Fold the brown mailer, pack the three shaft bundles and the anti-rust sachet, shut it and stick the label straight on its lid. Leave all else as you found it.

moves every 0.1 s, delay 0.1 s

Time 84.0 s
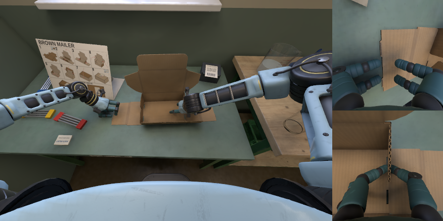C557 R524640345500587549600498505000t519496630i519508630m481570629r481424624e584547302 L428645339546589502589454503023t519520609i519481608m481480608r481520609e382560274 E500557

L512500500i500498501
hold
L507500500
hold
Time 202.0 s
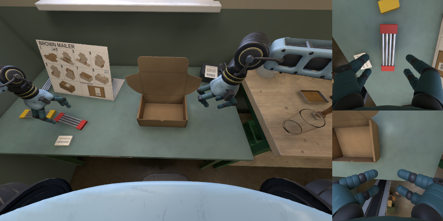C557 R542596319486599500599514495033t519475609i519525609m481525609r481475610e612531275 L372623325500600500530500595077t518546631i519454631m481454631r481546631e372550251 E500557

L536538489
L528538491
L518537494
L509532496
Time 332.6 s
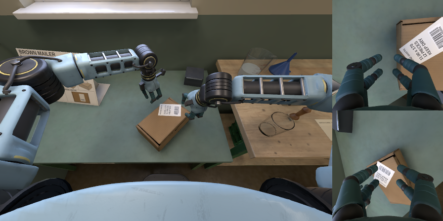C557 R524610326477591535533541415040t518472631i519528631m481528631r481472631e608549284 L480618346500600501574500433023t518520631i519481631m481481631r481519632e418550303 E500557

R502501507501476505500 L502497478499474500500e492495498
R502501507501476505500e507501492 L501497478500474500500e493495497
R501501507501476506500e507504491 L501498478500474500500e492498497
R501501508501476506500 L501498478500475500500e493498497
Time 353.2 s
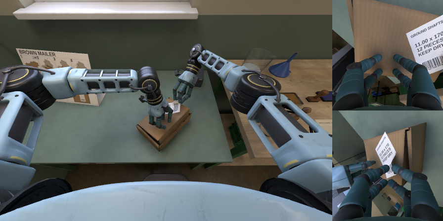C557 R513615342460565436563570532006t519494631i519516631m481508631r481492631e557564305 L495620313520597483555504583023t518519631i519481631m481481631r481519632e412555300 E500557

R492498498i500497500m500499500
R493498498t500501500i500496500m500502500r500498500
Ri500496500r500498500
Ri500496500m500501500r500499500
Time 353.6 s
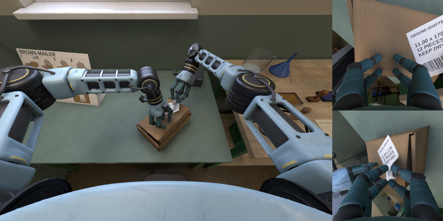C557 R511615342460565436563571532002t519495631i519513631m481508631r481492631e554564305 L495620313520597483555504583023t518519631i519481631m481481631r481519632e412555300 E500557

Ri500496500m500501500
Ri500496500
Rt500501500i500495500
Ri500495500 Lm500500499
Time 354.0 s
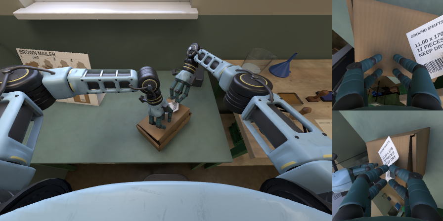C557 R510615342460565436563570532000t519495631i519509631m481510631r481491631e553564305 L495620313520597483555504583023t518519631i519481631m481481631r481519632e412555300 E500557

R501499498500499499500t500509495i500486493m500486493r500514493
R501499497499499499500t500505498i500493496m500493497r500508497e467500496
R500498496t500503499i500496498m500497499r500504499e465501496
R500498494499499499500t500503499i500496498e475501497 Lm500500501
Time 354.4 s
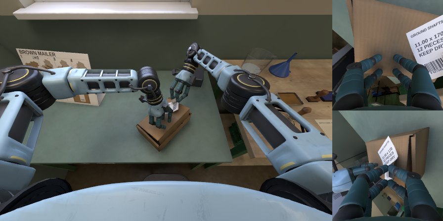C557 R510615342460565435564570532000t519495631i519508631m481507630r481494630e546564304 L495620313519597483555504583023t518519631i519481631m481481630r481519632e412555300 E500557

Rt500503499i500496498r500503499e489501499
R501498496500499500500
Rt500502499e500500500
Ri500496498
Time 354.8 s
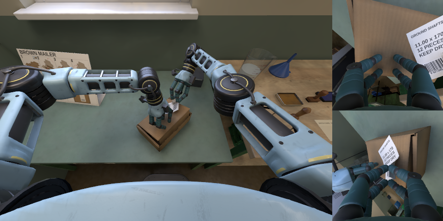C557 R510615342461565434564570532000t519496631i519508631m481507630r481494630e544564303 L495621313520597483555504583023t518519631i519481631m481481631r481519632e412555300 E500557

hold
hold
hold
hold
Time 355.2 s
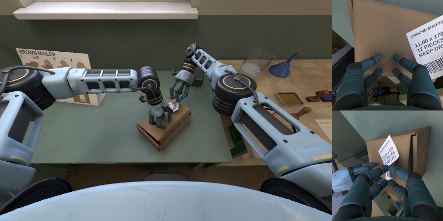C557 R510615342461565434564570532000t519495631i519508631m481507630r481494630e544564303 L495620313520597483555504583023t518519631i519481631m481481631r481519632e412555300 E500557

Rm500510500
Rm500512502
Rm500513502
Rt500503499i500495498m500513502
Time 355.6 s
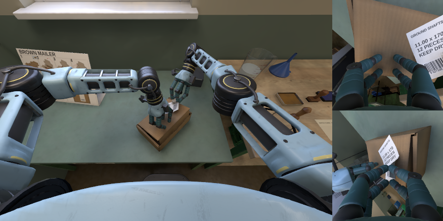C557 R510615342461565434564570532000t519495631i519508631m481516631r481496630e544564303 L495620313520597483555504583023t518519631i519481631m481481631r481519632e412555300 E500557

Rm500513501
Rm500512500
Rm500512499 Lm500500499
Rm500512499
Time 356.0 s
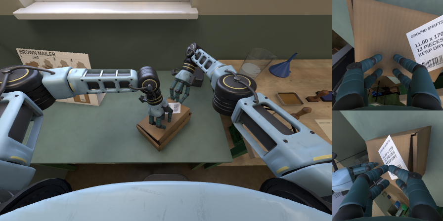C557 R510615342461565434564570532000t519496631i519508631m481530632r481497629e544564303 L495620313520597483555504583023t518519631i519481631m481481631r481519632e412555300 E500557

Rm500510499
hold
Lm500500501
hold
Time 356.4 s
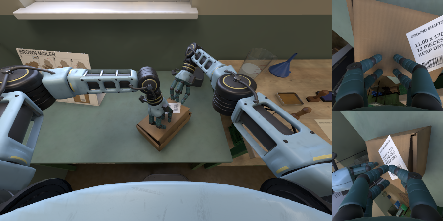C557 R510615342461565434564570532000t519496631i519508631m481541631r481497629e544564303 L495620313520597483555504583023t518519631i519481631m481481631r481519632e412555300 E500557

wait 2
R505500500504501499500t500491500i500510500m500481500r500485501e539498506
R509498500508502499500t500480500i500518500m500485500r500477502
R513496500513503499500t500480500
R517497498516503500500t500487500
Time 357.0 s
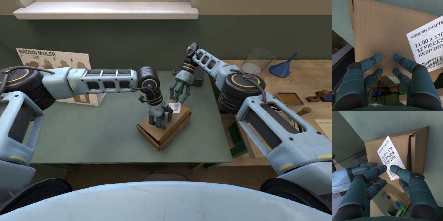C557 R512615342462568437565568534021t519482631i519519631m481529632r481481631e560562305 L495620313520597483555504583023t518519631i519481631m481481631r481519632e412555300 E500557

R518501496518503499500
R517507494517501499500
R514513491514500499500
R512518488511498499500
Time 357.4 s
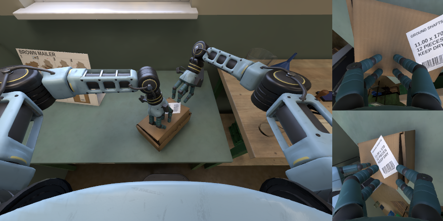C557 R517616342462579452567559545036t519474631i519526631m481527631r481474631e577560302 L495620313520597483555504583023t518519631i519481631m481481631r481519632e412555300 E500557

R511520487510497498500 Lm500499500
R506516488507497498500 Lm500499499
R500510489
R495504491501498499500
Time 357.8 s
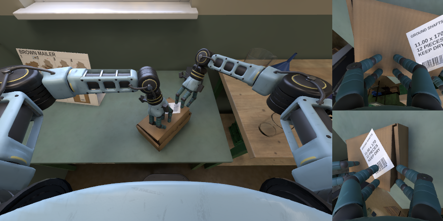C557 R520622339465584460566553553036t519474631i519526631m481527631r481474631e584561300 L495620313520597483555504583023t518519631i519481631m481481631r481519632e412555300 E500557

R492501491
R492497494497499498500 Lm500500501
R494494497495499497500
R495490501492500497500
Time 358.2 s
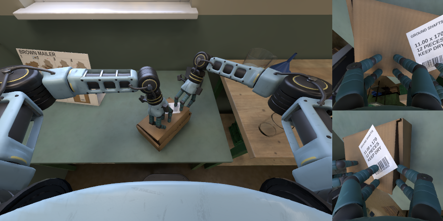C557 R518623336466584458566553553036t519474631i519526631m481527631r481474631e582561300 L495620313520597483555504583023t518519631i519481631m481480631r481519632e412555300 E500557

R495489503490501499500e476498509
R494489504488502500500m500498500e473497509 Lm500501500
R493489504488503500500i500498500m500497499
R492490503489504502500i500497500m500495499
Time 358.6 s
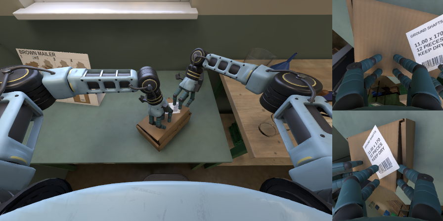C557 R516620337467580449568557546038t519474631i519528631m481530632r481474631e575560303 L495620313519597483555504583023t518519631i519481631m481480631r481519632e412555300 E500557

R492492501492505503500
R492494500494505505500i500496499m500491499
R492496498496505505500i500495499
R493497497497504504500i500495499m500488498 Lr500500499
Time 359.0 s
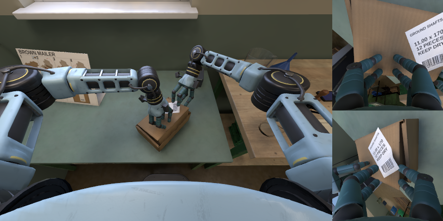C557 R514618338462574444568563537038t519474631i519528632m481532632r481474631e572561303 L495620313520597483555504583023t518519631i519481631m481481631r481519632e412555300 E500557

Ri500495499m500488498
Ri500495499m500487498
Rm500488498 Lm500501499
Rm500488498
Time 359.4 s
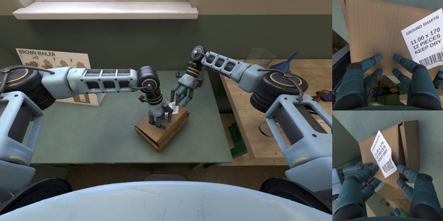C557 R513617338459571443567566534036t519474631i519526631m481529631r481474631e572562303 L495620313520597483555504583023t518519631i519481631m481481631r481519631e412555300 E500557

Ri500496499m500487498
R498498497499500500500m500487497
R497498498496499497500m500487497
R496497499493498495500m500486497 Lr500500501
R496497500491496493500 Lm500500501
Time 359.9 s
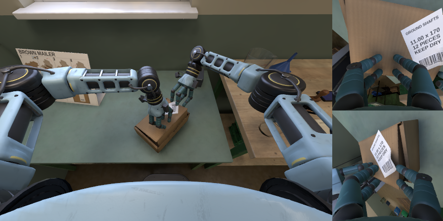C557 R513617338462570439569565532035t519474631i519525631m481520630r481474631e568562304 L495620313519597483555504583023t518519631i519481631m481481630r481519631e412555300 E500557

R495497500491496493500m500494499
R495498500493497495500i500497499m500506501
R494498498495499498500m500509502
R494499497498500502500
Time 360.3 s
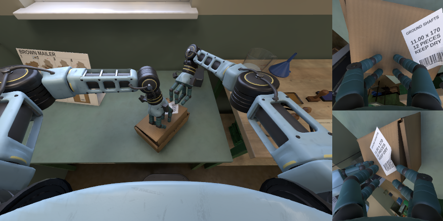C557 R512616339468567433571564529036t519474631i519526631m481522630r481474631e555563305 L495620313520597483555504583023t518519631i519481631m481482631r481519631e412555300 E500557

R494500495501501504500i500497499 Lm500499500
R493500495502501506500
R494500494502501506500i500497500 Lr500501500
R494500495m500501500
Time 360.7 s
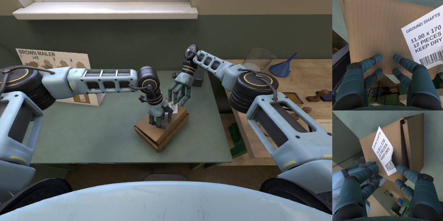C557 R510616338463566434568567529034t519474631i519524630m481525631r481474631e558563305 L495620313520597483555504583023t518519631i519481631m481481631r481519631e411555300 E500557

hold
hold
R498501497500500501500i500501502
R499501497i500502502
